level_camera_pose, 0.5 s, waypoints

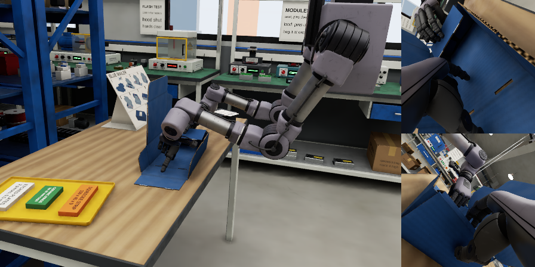R -47 433 1358, -49 76 -43, -19 -57 -80, 46, tips 15 18 125, 24 80 125, 5 78 125, -13 76 122, -34 76 109. L -105 482 1146, -33 94 8, -13 4 -99, 70, tips 15 12 123, 26 -103 125, 5 -43 75, -11 -40 66, -27 -37 59. Base. Camera 498, 1 30 95, 100 -4 0
R488608590451576457481443420046t500500500i500500500m500500500r500500500l500500500 L474621536467594508487504401070t500500500i500500500m500500500r500500500l500500500 B500500500

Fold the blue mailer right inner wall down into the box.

R486613589434575490478468408026t500509499i500495500m500499500r500497500l500498500 L475624536468595507487503401055t503496501i499512502
